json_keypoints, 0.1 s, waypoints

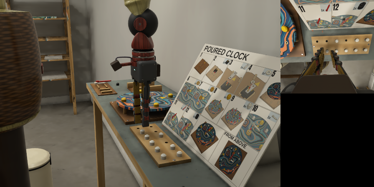R 477 -247 60, 0 1 -100, -1 -100 -1, 25. Base. Camera 200 -1029 369, 31 91 -27, 95 -32 -1
{"arm": {"points": [476.4, -247.8, 179.6, 476.9, -224.4, 59.8, 476.3, -269.3, 59.5]}, "base": [0.0, 0.0, 0.000]}

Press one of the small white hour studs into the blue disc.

{"arm": {"points": [476.2, -246.8, 175.5, 476.5, -224.6, 55.5, 475.5, -269.5, 55.6]}, "base": [-0.1, 0.2, 0.001]}
